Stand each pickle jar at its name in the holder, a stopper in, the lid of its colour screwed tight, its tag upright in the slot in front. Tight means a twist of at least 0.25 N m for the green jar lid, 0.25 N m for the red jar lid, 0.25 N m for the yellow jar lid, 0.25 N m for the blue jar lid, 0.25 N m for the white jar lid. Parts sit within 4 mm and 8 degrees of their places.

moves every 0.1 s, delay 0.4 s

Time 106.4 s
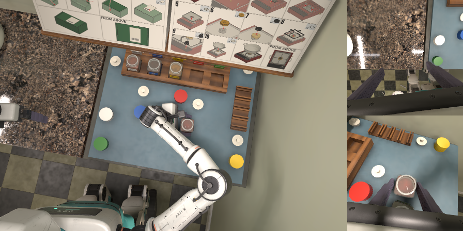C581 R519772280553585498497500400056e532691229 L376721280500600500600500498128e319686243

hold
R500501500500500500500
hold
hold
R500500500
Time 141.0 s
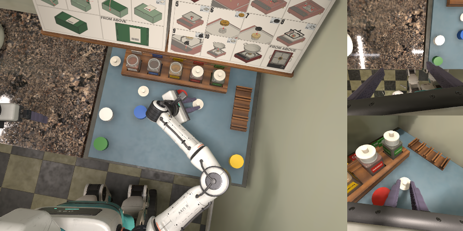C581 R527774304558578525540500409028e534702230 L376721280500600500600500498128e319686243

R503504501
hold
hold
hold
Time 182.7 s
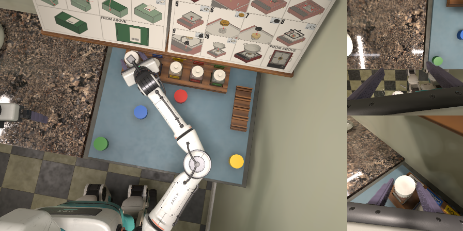C581 R458758349460570560584500555069e521710243 L376721280500600500600500498128e319686243

hold
R500500500500500500460
R500500500500500500460
R500500500500500500460
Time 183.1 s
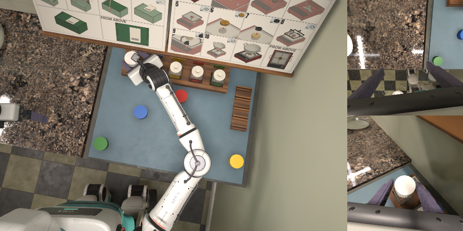C581 R458758349454570556578500563069e521712244 L376721280500600500600500498128e319686243

R500500500500500500460
R500500500500500500490
R500500500500500500490
R500500500500502500490
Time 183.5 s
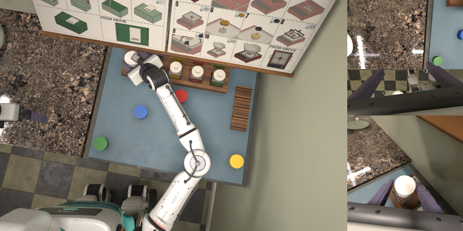C581 R458757349454570556578500563057e521712244 L376721280500600500600500498128e319686243

R501500500500507500500
R501501500500512500500
R502502500500519499500
R502502500500525499500
R502503500499529500500e488495507
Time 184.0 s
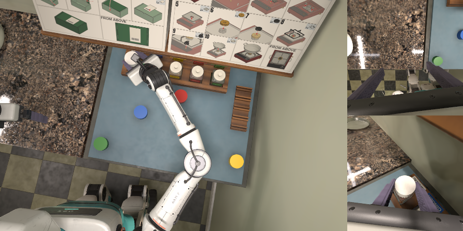C581 R458757349456569557579500561057e521711243 L376721280500600500600500498128e319686243

R503502501499533500500e479504514
R504502501499537500500
R504502500499538500500
R504502499500537500500
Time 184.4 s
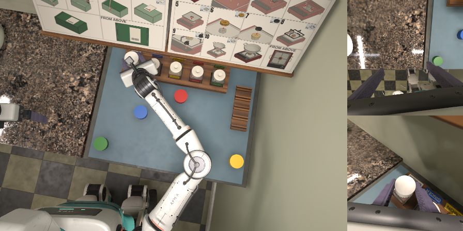C581 R459757349477569569594499533057e519706244 L375721280500600500600500498128e319687243

R504502499500537500500e444498517
R504502499500536500500e438502514
R503501499500532500500e438508510
R502501498500527500500
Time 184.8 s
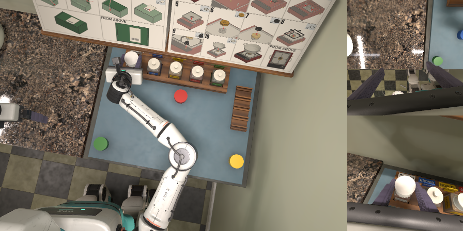C581 R460758350521569569596500472057e502705253 L375721280500600500600500498128e319686243

R501501498500520500500
R501501499500512500500
R500501499500505500500
hold
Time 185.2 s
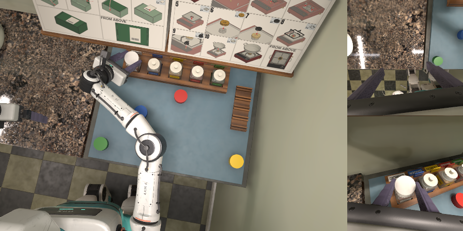C581 R461758349551570551571500429057e475708257 L375721280500600500600500498128e319686243

hold
hold
R500501500499500500514
R500501500499500500512
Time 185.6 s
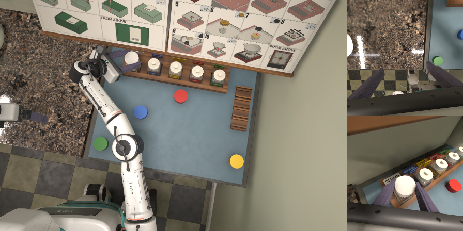C581 R461758349556569545562500422057e466710256 L376721280500600500600500498128e319686243

hold
hold
R500499500500498500500
R500499501501494500500
R500498502501489500500
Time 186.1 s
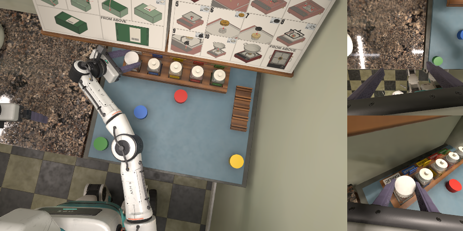C581 R461758349556570545562500422069e465710256 L376721280500600500600500498128e319686243

R500499502500481500500e546488500
R499500501500475500500
R499501501499470500500
R498500501499466500500
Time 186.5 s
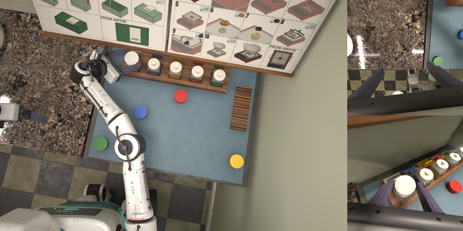C581 R461758349553569549567500426069e473708257 L375721280500600500600500498128e319686243

R497500501499465500500e555498483
R496500500499465500500
R496500500499465501500
R497501500499466501500
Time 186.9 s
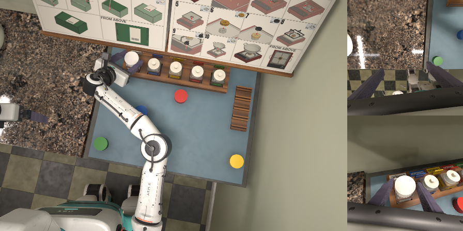C581 R461758350526569568594499465069e499705253 L376721280500600500600500498128e319686243

R498501500500468500500e525506486
R498500499500470500500
R499499500500477500500
R499499500501485500500
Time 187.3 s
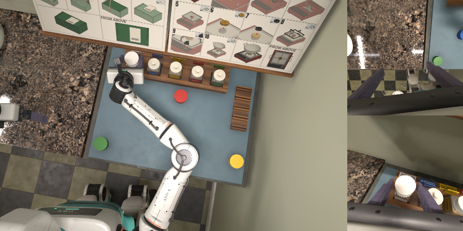C581 R459758349493570571599500511069e517707246 L376721280500600500600500498128e319687243

R499500500500492500500
hold
hold
hold
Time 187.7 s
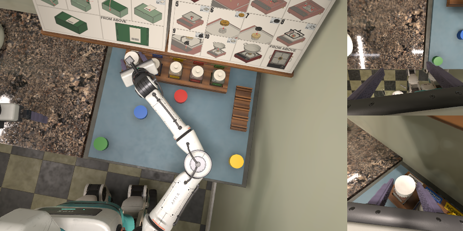C581 R458758349464569563587500550069e522711243 L376721280500600500600500498128e319686243

hold
hold
R500500500500500500460
R500500500500500500460
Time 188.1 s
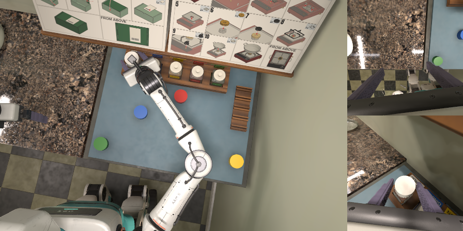C581 R458758349463570561586500552069e522711243 L376721280500600500600500498128e319686243

R500500500500500500460
R500500500500500500460
R500500500500500500490
R500500500500500500490
R500501500500502500490
R501502500500506500500
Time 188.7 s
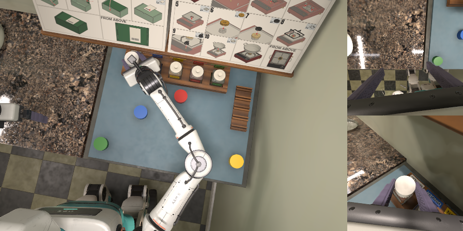C581 R458757349463570561586500552057e522711243 L376721280500600500600500498128e319686243

R501503500500513500500
R502504500500523500500e493499505
R502504501500530500500e484497510
R503504501499533500500e475493514
R503504501499534500500
R503503500500535500500
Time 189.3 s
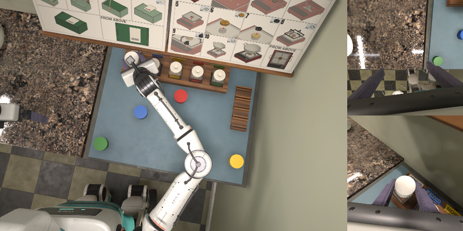C581 R459757349473569567592500538057e520710244 L376721280500600500600500498128e319686243

R503503500500535500500
R503503500500535500500
R503503499501533500500
R503503499501531500500
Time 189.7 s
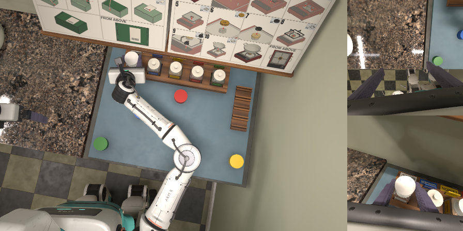C581 R460758350508569571599500489057e506707251 L376721280500600500600500498128e319686243

R502503499501527500500
R501503499501519500500
R501503499500512500500
hold
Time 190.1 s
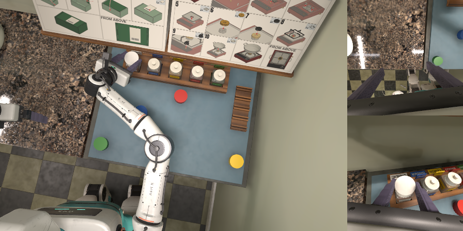C581 R461758349543569558581500441057e481709257 L375721280500600500600500498128e319686243

hold
R500503500500500500500
hold
R500503500500500500514
